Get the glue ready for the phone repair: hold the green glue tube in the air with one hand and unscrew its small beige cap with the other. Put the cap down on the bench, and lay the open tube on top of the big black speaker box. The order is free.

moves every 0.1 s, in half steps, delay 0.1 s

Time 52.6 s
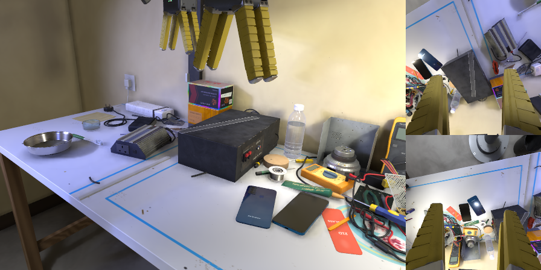C521 R514517367500600500441500581110e552466290 L485515455500600500441500581110e400464469

hold
R506504502501510498500 L498500499500506500500
R517512506499526497500 L499500497499516497500
R531522514498548495500 L496502494495528496500
R545534523497568490500 L494502493493542495500
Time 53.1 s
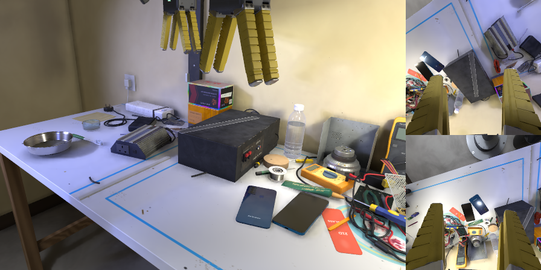C521 R517519368501600499453501588110e552467291 L485515455501600499448501585110e400464469

R557542531499586485500 L492502493492552493500
R567546537502598482500 L489502490493560491500
R572548543505602481500 L487502489493564489500e482548508
R575548546508604477500 L487500489494564487500e483550506
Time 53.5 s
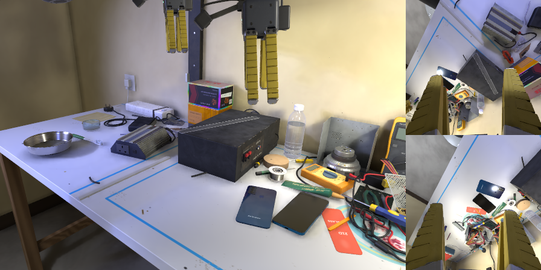C521 R530528375510599495519503598110e552472296 L483516453505600492487508599110e396471471

R576548549511604474500 L486502491494562487500e483546505
R575548551514604473460 L487500489497562486460e484544503
R574548553518602473460e493522553 L487500489497564484460
R573550552521600471460e492496557 L486500491497564484460
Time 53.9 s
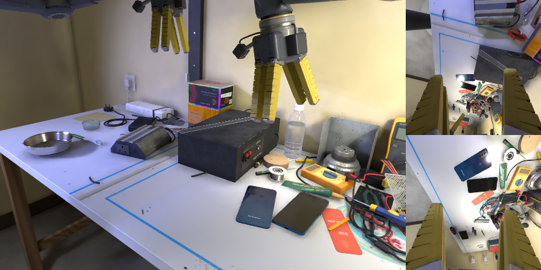C521 R546539386522597490583487555110e551481306 L480515450511598485536510593110e393482473

R571546551522596468500e491492559 L484500490498560482460
R567546550525594467460e488502562 L484500490498560482460
R562550546529592466460e484508560 L486500491499560480460
R560550545532592465460e483520558 L486498491499558480460
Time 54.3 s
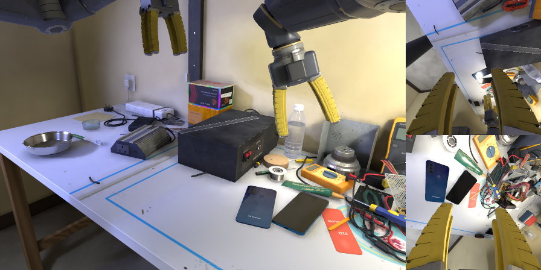C521 R561550397535593484591463483077e549481320 L476515448515596478575504566066e389492473

R554550543534590466460e479532558 L484498490501558479467
R550554539536586464460e475542557 L486500491502558477500
R546554536538584461500e473542556 L487500489502556477500
R540556531540584459500e469550555 L487500489503556475500
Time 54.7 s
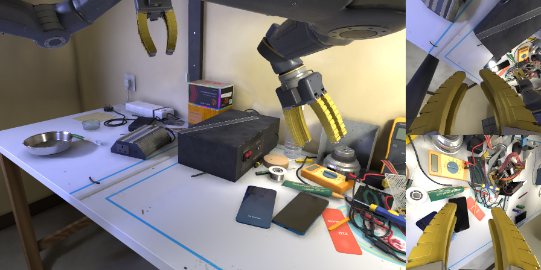C521 R573561405546586479546457422066e545487333 L473515446520594471596488527028e387501471

R534558529543582458500e465550555 L486500491503556474500
R529562525546582455500e460548556 L486500491503558474500e485528495
R522560521546576455500e458542557 L486500491503556474500e484520498
R514554514540564459500e461536548 L488498491504546476500e483514500
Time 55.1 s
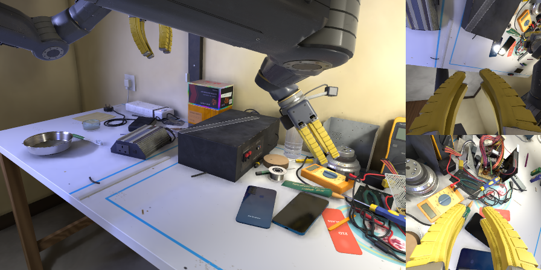C521 R581574411557577472478482404033e537498346 L470515444524590463594469484028e385510469

R510544508533550467500e467528539 L492500493505536481500e487514500
R505530504523534477500e478514526 L493500495503524486500
R501518503516518487500e488504517 L496500499501514492500
R499510502507508492500e494498511 L498500499501508496500
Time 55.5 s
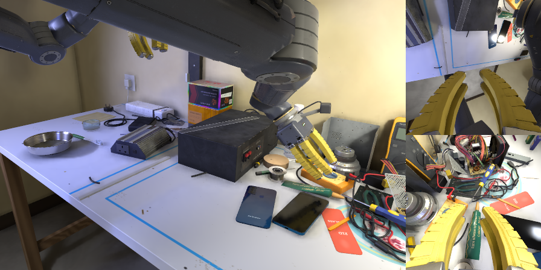C521 R583582412563571468447509416033e529504355 L468515443526588460583458463028e383513469

R500504500503504497500e497496508
hold
hold
hold
R501508496
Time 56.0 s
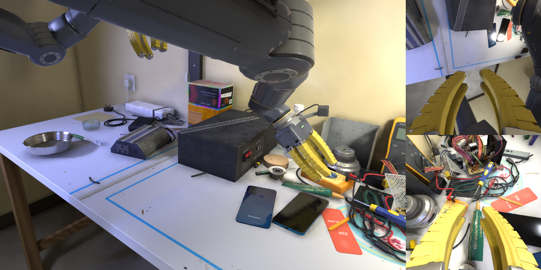C521 R582584413564570468444514418033e528503356 L468515443526588460581457460028e383514468

R503518492e497506501
R504528489500502500500e494506504
R503528491e491506507
R501526496e490508509
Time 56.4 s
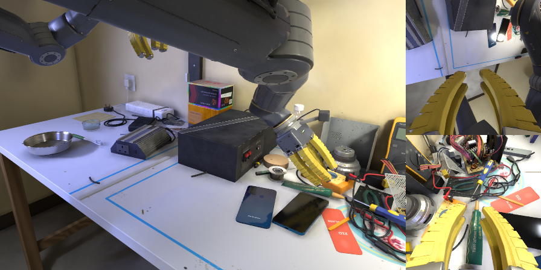C521 R583587411564570468443514419033e528504357 L468515443526588459581457460028e383513468

R502522501e488510510
R503516503e486508514
R504510506e486506514
R502508507e489504513
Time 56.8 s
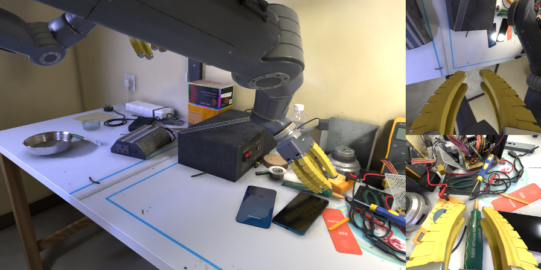C521 R584592411564570467443514419033e525506359 L468515443526588460581457460028e383513468

R501512503e491506507
R500512500
R501512498500500500483
R500506500
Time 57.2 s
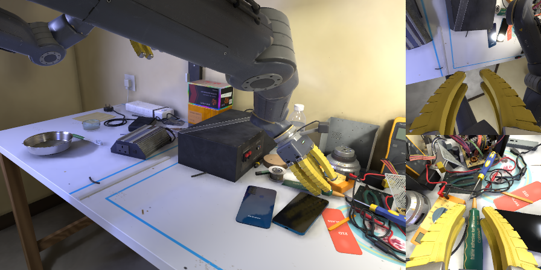C521 R584594411564570468443514419033e523508361 L468515443526588460581457460028e383513468

hold
hold
R500500500
hold
hold
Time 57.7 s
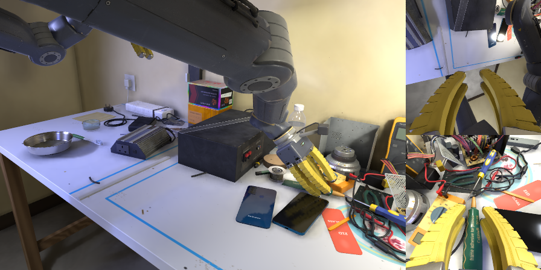C521 R584595412564570468443514419033e523508361 L468515443526588460581457460028e383513468

hold
hold
hold
hold
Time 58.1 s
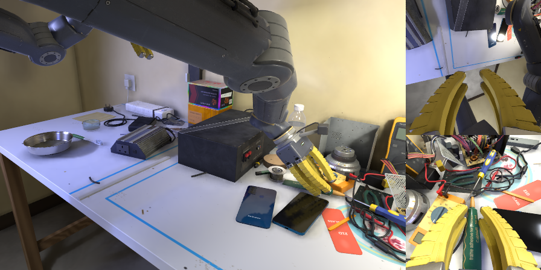C521 R584595412564570468443514419024e523508361 L468515443526588459581457460028e383513468

hold
R503482497500500500492 L500502500499506496500
R507462494499498502500 L499506502500512489500
R506442496499488508500 L497510501502520484500e488524493
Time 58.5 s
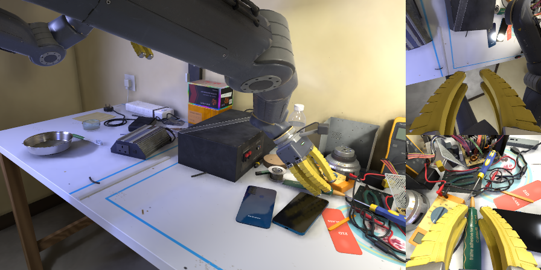C521 R584594411564570468443514419023e524507361 L468515443527587459580456458028e383514468

R501434496498476518500 L495514502502526477500e484528492
R490432498497458531500 L493518506503530474500e485544482
R473440505496440539500 L490518509504532472500e493554474
R456446510498430540500 L490520509505532470500e491552473
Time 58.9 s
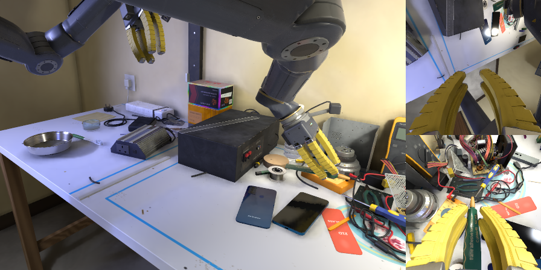C521 R584580411559577478459506409023e536492349 L467518444532583455562445444028e380522466

R444450514501426537500 L490520509505532468500e482544480
R431454515505424532500 L488520510507532469500
R419458517509422527500 L487520512508532467500
R410462518513422522500 L490520511508530467500e486540476
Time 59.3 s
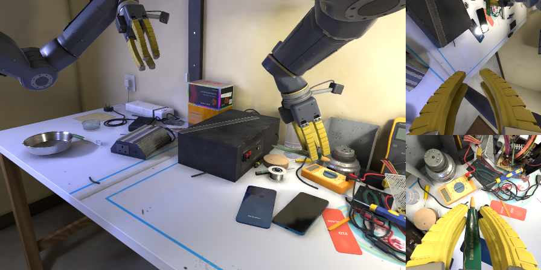C521 R572569413541591507511502401023e546481330 L465522446540576449532436430028e377532460

R401464519517422519500 L490520511510528467500e482536479
R392466520520422514500 L488520510510528467500
R387466523524420509500 L490520509510528465500e491538471
R380468524530422505500 L493520508511528464500e491534473
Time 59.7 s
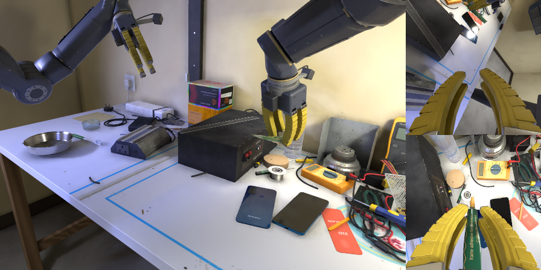C521 R551561417517592535563517424023e550479316 L462527448546569444499437422028e374541455

R378470524533424502500 L493518506513526464500
R377470523539426497500e501518473 L497520503513524464500
R375470522543428494500 L501520498513524464500
R375470522548432490500 L501520496513524464500
